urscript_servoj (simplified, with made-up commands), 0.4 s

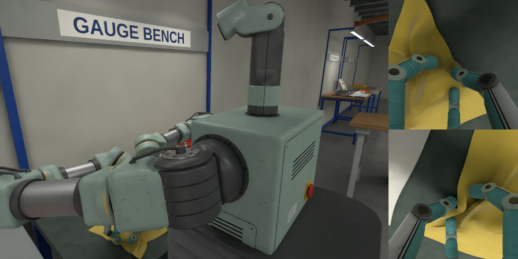R joints 81 16 -95 106 -135 109 149, 420 -25 875, 0 -7 -100, 3 100 -7, 32, tips 0 -3 147, 32 14 145, -31 14 146. L joints 80 36 -95 124 -138 109 150, 383 146 876, -1 7 -100, -11 99 7, 32, tips 0 4 146, 30 -14 146, -30 -16 146. Torso joints 374. Base. Camera -167 452 1372, 62 -74 -26, -77 -64 0
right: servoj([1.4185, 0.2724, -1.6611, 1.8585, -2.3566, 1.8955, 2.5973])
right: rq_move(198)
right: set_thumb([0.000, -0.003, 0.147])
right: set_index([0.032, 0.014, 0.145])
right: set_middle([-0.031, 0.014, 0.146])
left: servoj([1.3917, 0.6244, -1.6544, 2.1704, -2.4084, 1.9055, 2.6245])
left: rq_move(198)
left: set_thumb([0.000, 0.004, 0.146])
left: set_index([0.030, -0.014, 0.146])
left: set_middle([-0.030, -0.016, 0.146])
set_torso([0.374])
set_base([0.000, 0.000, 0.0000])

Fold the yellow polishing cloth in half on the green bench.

right: servoj([1.4136, 0.2661, -1.6635, 1.8571, -2.3605, 1.8932, 2.6028])
right: rq_move(255)
right: set_thumb([0.000, 0.021, 0.131])
right: set_index([0.000, -0.001, 0.132])
right: set_middle([0.001, 0.000, 0.131])
left: servoj([1.3851, 0.6194, -1.6547, 2.1696, -2.4131, 1.9027, 2.6298])
left: rq_move(255)
left: set_thumb([0.000, -0.020, 0.133])
left: set_index([-0.001, 0.001, 0.134])
left: set_middle([0.001, 0.000, 0.134])
set_base([0.000, 0.000, -0.0004])
